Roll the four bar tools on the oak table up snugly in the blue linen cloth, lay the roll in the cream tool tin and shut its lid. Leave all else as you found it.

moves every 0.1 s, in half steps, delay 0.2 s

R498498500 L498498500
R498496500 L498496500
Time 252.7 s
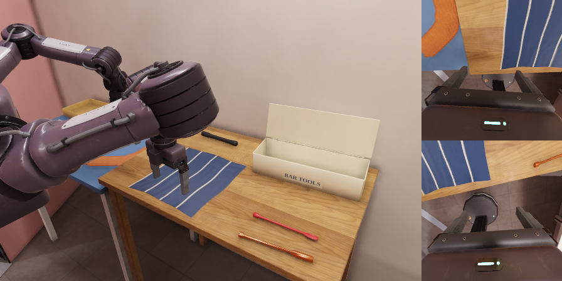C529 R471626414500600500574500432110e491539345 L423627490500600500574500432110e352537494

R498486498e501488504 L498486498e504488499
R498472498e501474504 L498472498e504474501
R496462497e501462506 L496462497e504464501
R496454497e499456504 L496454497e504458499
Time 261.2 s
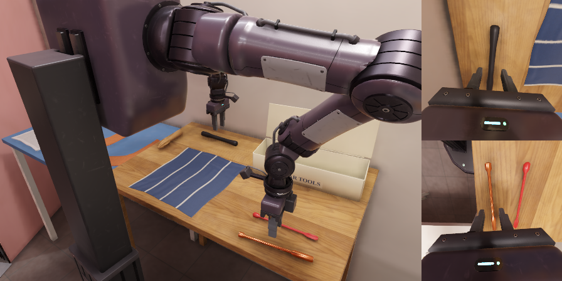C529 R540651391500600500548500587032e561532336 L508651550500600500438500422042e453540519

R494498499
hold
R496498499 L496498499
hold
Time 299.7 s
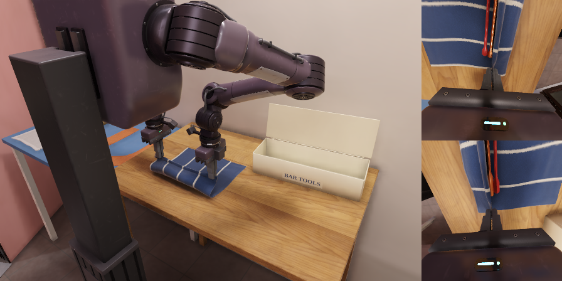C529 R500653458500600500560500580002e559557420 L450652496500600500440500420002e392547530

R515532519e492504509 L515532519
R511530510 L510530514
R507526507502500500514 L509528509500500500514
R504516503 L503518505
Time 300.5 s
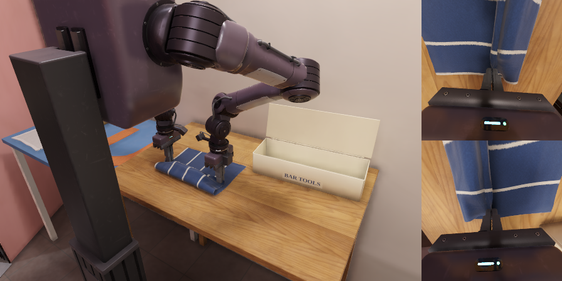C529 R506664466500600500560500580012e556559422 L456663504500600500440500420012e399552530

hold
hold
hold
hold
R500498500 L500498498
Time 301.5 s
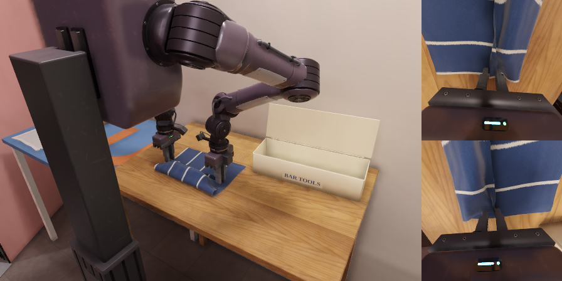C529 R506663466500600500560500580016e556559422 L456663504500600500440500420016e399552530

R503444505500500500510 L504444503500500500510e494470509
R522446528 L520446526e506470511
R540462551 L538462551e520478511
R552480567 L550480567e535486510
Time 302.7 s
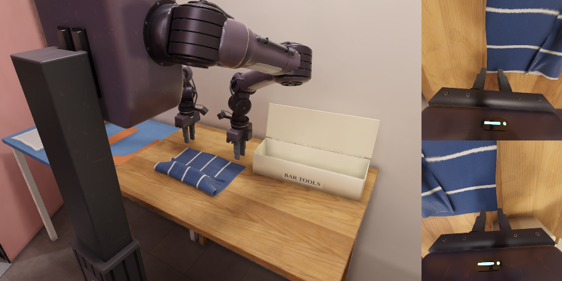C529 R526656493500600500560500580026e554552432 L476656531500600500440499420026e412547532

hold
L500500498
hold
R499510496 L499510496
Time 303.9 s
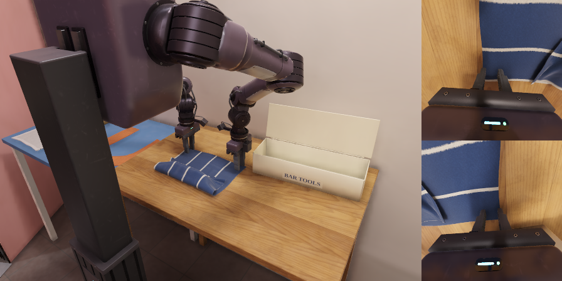C529 R526667492500600500560500580026e550557434 L474667529500600500440500420026e414553530

R492506487500500500490 L493502491
R494506489500500500491 L493502491
R494506489 L493502491500500502493
R496506489500500500497 L493502491
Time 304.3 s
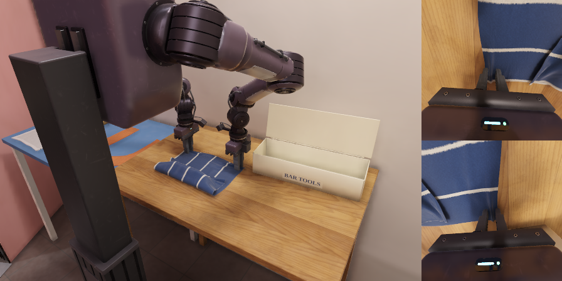C529 R524667491500600501560499580009e550557433 L473667528501600500440501420016e413553530

L495502493500500500497
R499506494498500500506
L497502495500500502506
R499506494500500502495 L496502497500500502495
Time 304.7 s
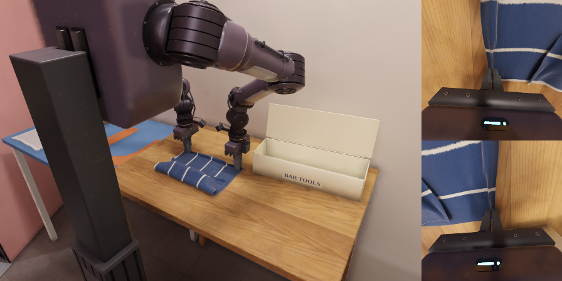C529 R524667490501600501560499580003e550557433 L473667527501600500440501420003e413553530

hold
hold
hold
hold
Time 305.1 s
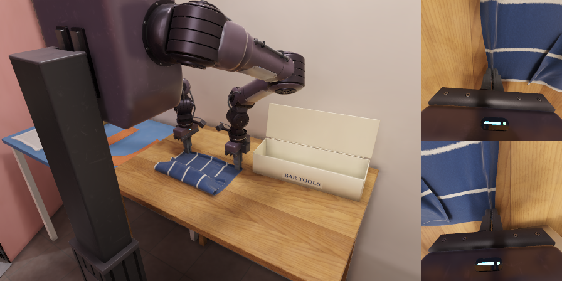C529 R524667490500600501560499580003e550557433 L473667527500600500440500420004e413553530

hold
hold
hold
hold
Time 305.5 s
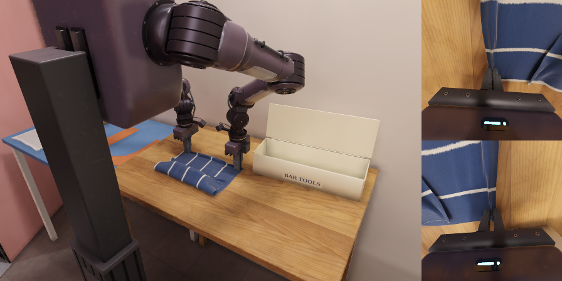C529 R524667490500600501560500580003e550557433 L473667527500600500440500420002e413553530

hold
R499498494 L497494495
R497484491 L497480495e499486506
R497472493 L497468495e497480508
R499466494 L497466495
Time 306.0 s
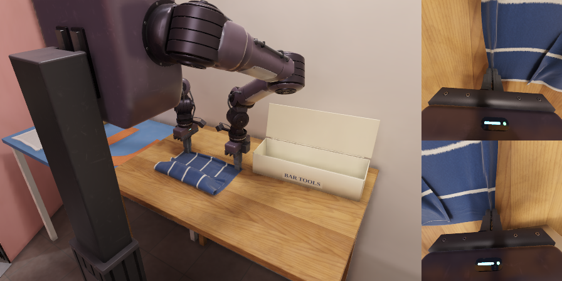C529 R524667490500600500560500580002e551557432 L473666527500600500440500420002e412552531

R499474494 L497476493
hold
hold
L500498500
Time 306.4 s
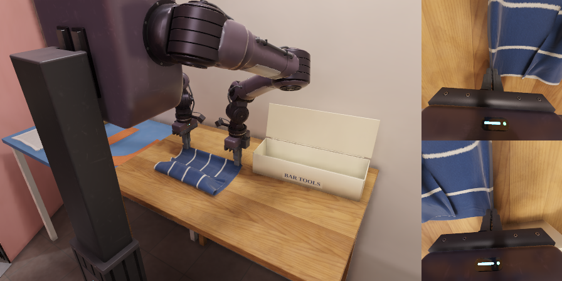C529 R524661489500600500560500580002e553555431 L472661526500600500440500420002e411549532

hold
hold
R499498496
R494488489 L493490491
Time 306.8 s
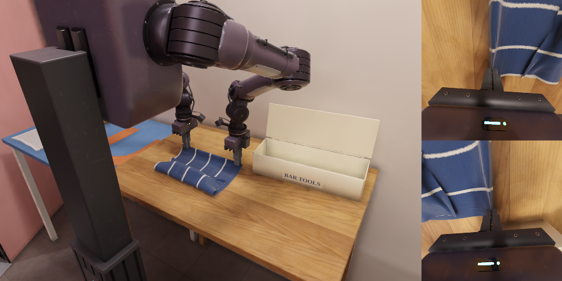C529 R524661489500600500560500580002e553555431 L472661526500600500440500420002e411549532

R483466477 L483470477
R475450464 L475452464
R469446453 L469448454
R462448445 L464450448
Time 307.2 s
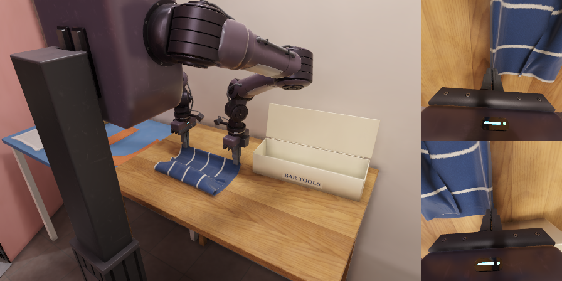C529 R522658487500600500560500580002e555554430 L471658524500600500440500420002e408548532

R461454443 L460456445
R457464440e510490489 L459466443
R455476438e507490495 L457476440e474490498
R454486436e504486503 L455486438e476494496
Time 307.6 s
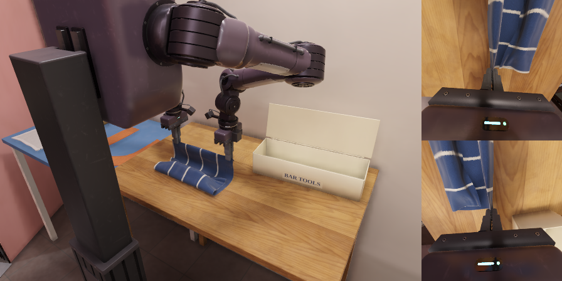C529 R514647476500600501560500580002e559551424 L463647514500600500440500420002e399544532

R452496434e499492506 L454496436e479502495
R454510434 L454510436
R456526436 L457524438
R462538445 L464534448
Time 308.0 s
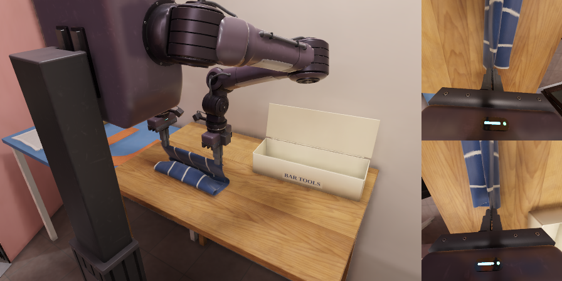C529 R502644461500600501560500580002e560549423 L452644499500600500440500420002e392544531

R469544456 L470544457
R477544468 L479544468
R485542479 L487538482
R492538487e491524491 L494536489
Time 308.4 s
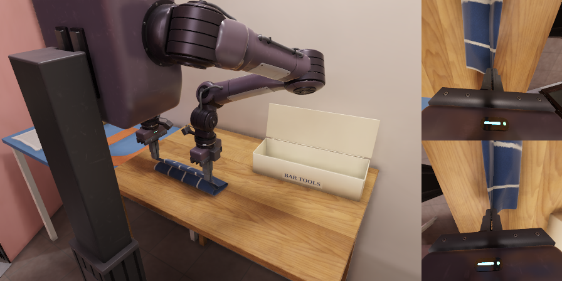C529 R495651451500600500560500580002e558555422 L444651489500600500440500420002e391548529

R497536491e491522491 L497536493
R499536494 L497534493
R499536496 L497534493
R499528496500500498514 L499528496500500500514
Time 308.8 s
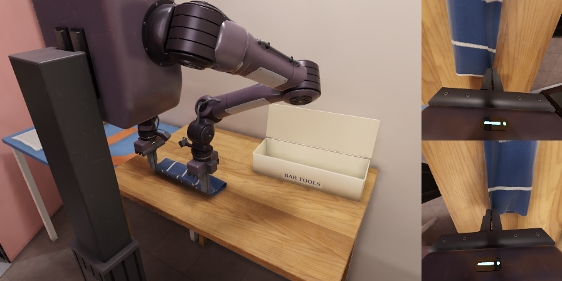C529 R493660448500600500560500580002e556561421 L443660487500600500440500420002e391552528

R499512496
R498502498
hold
hold
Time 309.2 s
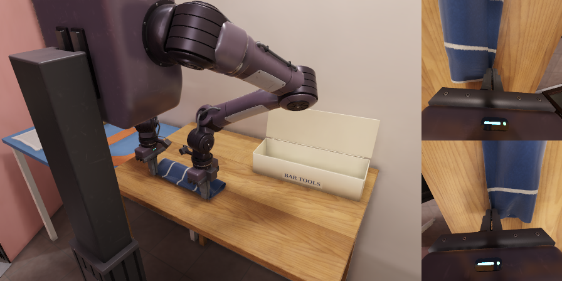C529 R492666447501600500560500580007e555564420 L442665486500600500440500420002e392555527

hold
hold
hold
R500472498 L500474498e499486506
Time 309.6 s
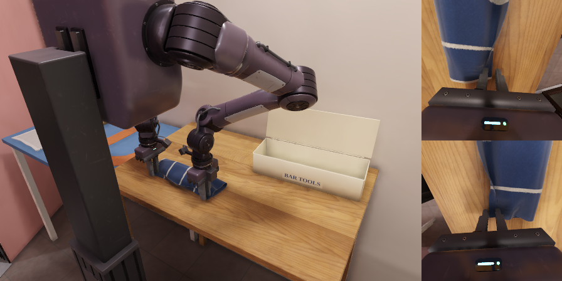C529 R492666447501600500560500580016e555564420 L442665486500600500440500420016e392555527

R502446500500500500540 L502450500500500500540e494474509
R512438514500500500540 L510438512500500500540e494468511
R522442528500500500540 L519440523500500500540e500470512
R527460537500500500540 L525458532502500500540
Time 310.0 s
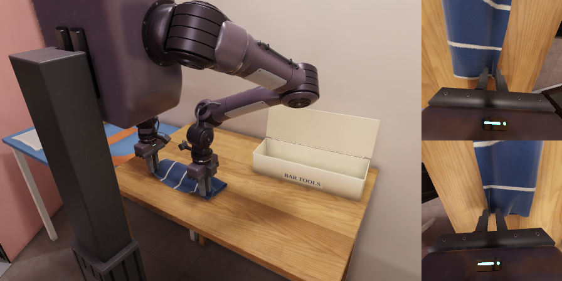C529 R493660448500600500560500580016e556561421 L442660486500600500440500420016e391552528

R527482537500500500540 L527480533502500500540
R517494523500500500540 L517494519500500500540
R505498505500500500540 L506498503500500500540
R499498496500500500538 L499498496500500500534
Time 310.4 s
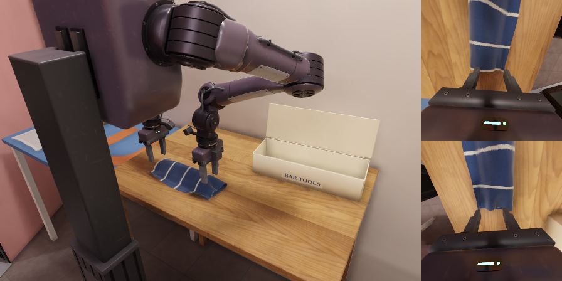C529 R498651455500600500560500580057e558556422 L448651493500600501440501420062e392547530

L497498495
hold
hold
hold
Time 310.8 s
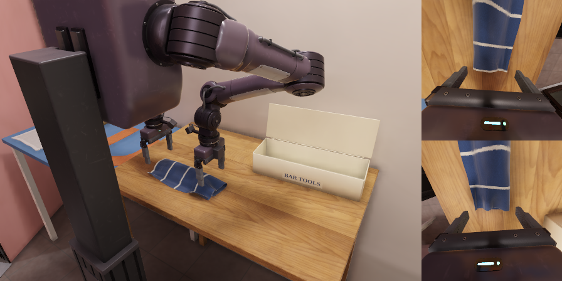C529 R498651456500600500560500580110e559555422 L448650494500600500440500420110e392547530

R502528500500498500496 L502528500500500500497
R502556500 L502556500500498500500
R500566498 L502564500
R500558498e488520500 L502558500
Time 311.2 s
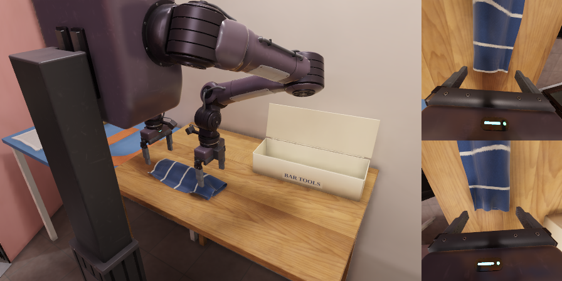C529 R499655456500600500559500580110e557558422 L448655494500600500440500420110e393550529

R501544496 L500544498
R498526498 L498526498
R498512498 L499512496
L501502496
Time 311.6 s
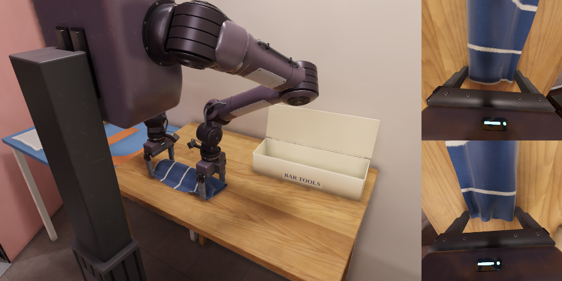C529 R499666457500600500559500580106e555561422 L449666494500600500441500419107e395554528

hold
R500502498502500500490 L500500498502500500490
R500502498502500500490 L500500498502500500490
R500502498500500498490 L500500498500500498490
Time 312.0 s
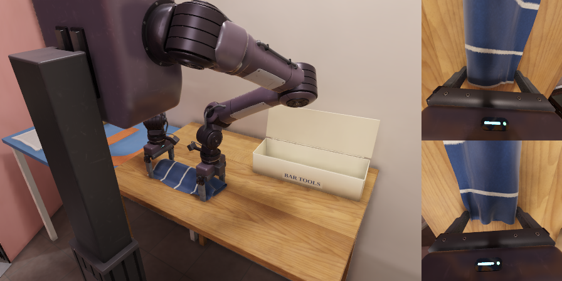C529 R499668456500600500559500581106e555562421 L449667494500600500441500419107e396555528

hold
R500502500502500500490 L498500500502500500490
R500502498500500500490 L498500500502500500490
R502502500500500498490 L500500500502500500490
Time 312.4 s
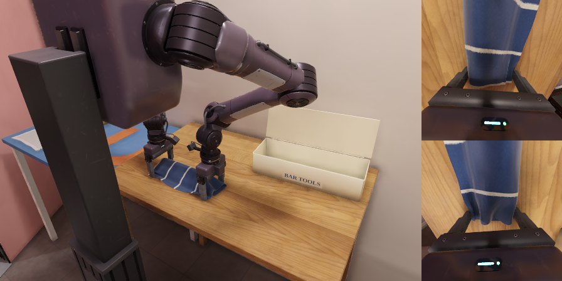C529 R499668456500600500559500581089e555562421 L449667494500600500441500420097e396555528

R502502498500500500490
R502502500502502500490 L500500500500500498490
R502502498502500498490 L500500500500500498490
R502502500500500498490 L500500498502500500490
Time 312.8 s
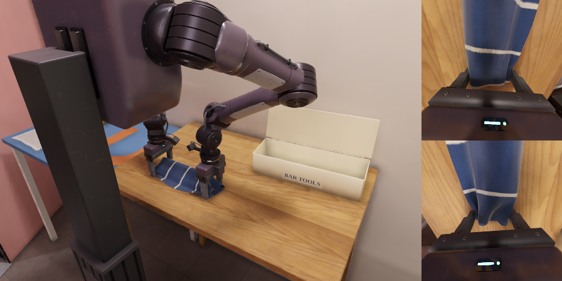C529 R499668456500600500559500581070e555562421 L449667494500600500440500420087e395555528

R502502500500500500490 L500500498502500500490
R502502502502500500490 L500502498500500500490
R502502500502500500490 L500502498500498500490
R502502498500500498490
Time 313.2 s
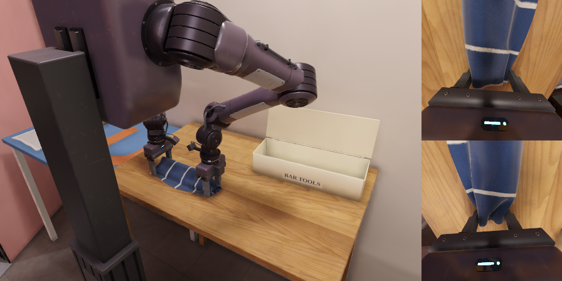C529 R499668456500600500559500581049e555562421 L449667494500600500440500420077e396555528

R502502500500500498490
R502502500500500500490 L500500500502500498490
R502502502502502500490 L500500500502500498490
R502502500502502500490 L500500500500500500490
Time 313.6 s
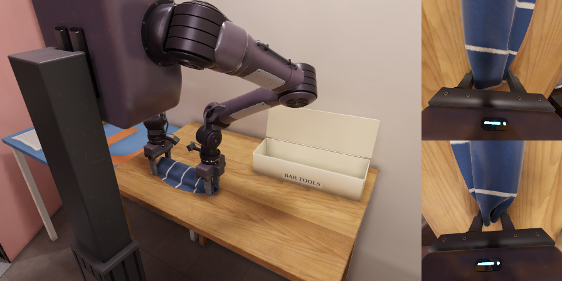C529 R499668456500600500559500581035e555562422 L449667494500600500441499419067e396555528

R500502498500500500490
R502502500500500498491 L500500500502500500490
R500502500500500498492 L498500500502500500490
R500502498500500500494 L498500498500500500490
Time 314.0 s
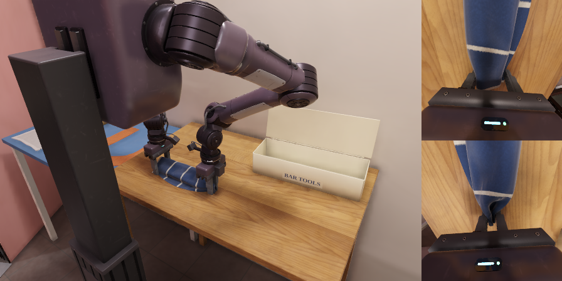C529 R499668456500600500559500581012e555562421 L449667494500600500441500419057e396555528

R500502498502500500495 L498502498500500498490
R500502498 L500500498502500498490
R500502498500500500500 L500500498502500500490
L500502498500500500490
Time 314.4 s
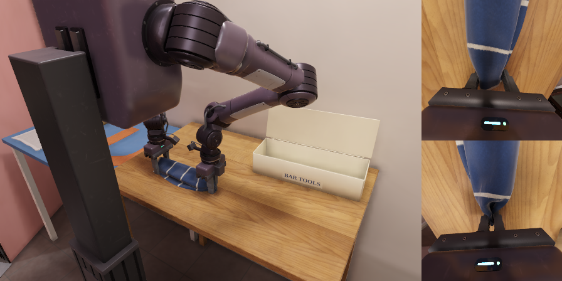C529 R499667456500600500559500581009e555562421 L449667494500600500441500419048e395555528

L500502500500500500490
L500500500500500500490
L500500500502500500490e506498503
L498502500502500500490e508496503
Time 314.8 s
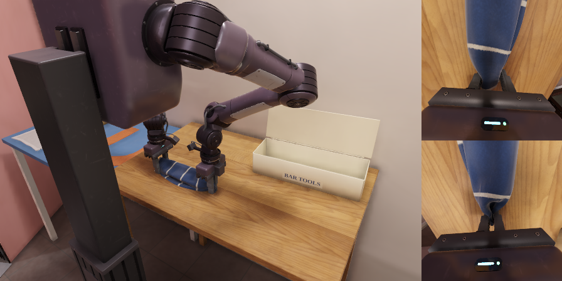C529 R499667456500600500559500581009e555562421 L449667494500600500441500420038e396555528

L500500498500500500490
L500500498500500500490
L500502500500500500490
hold
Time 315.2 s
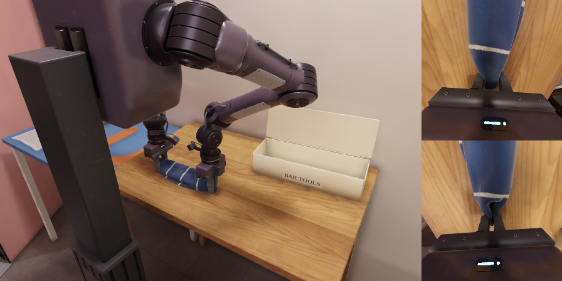C529 R499667456500600500559500581009e555562421 L449667494500600500441500420028e396554528

L500500500502498498490
L500500500502498498490
L498502498500500500491
hold
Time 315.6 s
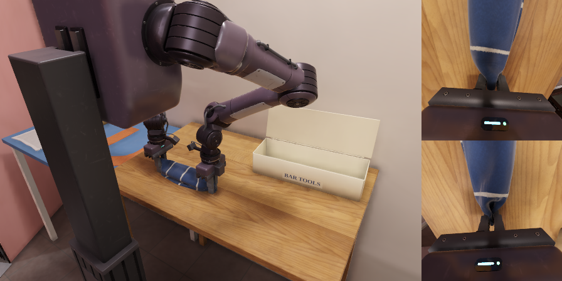C529 R499667456500600500559500581009e555562421 L449667494500600500441500419019e396554528

L500500500500500500493
L500502500502500500495
L500502500502500500495
L498500500500500500495
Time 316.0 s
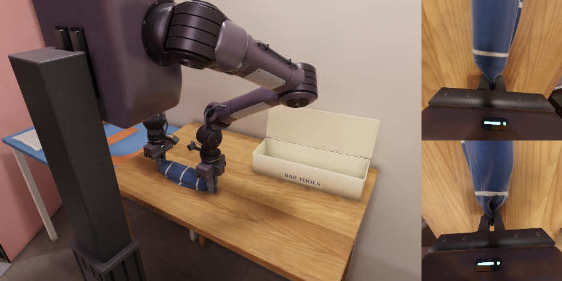C529 R499667457500600500559500581009e555562421 L449667494500600500441500419011e396554528

hold
R500498498 L500496500
R502472498 L500470500
R502440498 L500438500
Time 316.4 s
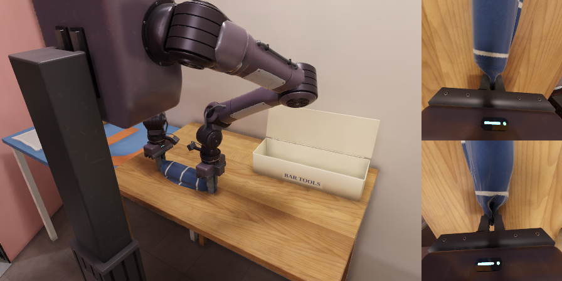C529 R499667457500600500559500581009e555562421 L449667494500600500441500419007e396554528

R502418500e519462507 L500418500
R502410500e519458509 L500410498
R502408500e517454511 L500408498
R502410500e515432523 L500412500
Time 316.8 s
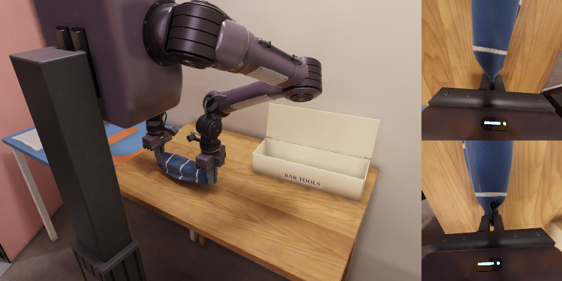C529 R499656457500600500559500581007e558557422 L449656495500600500441500419007e393550529

R502420502e509422530 L500422500
R500434500e506424527 L500434500
R500462498e501452516 L500462498
Re501482504
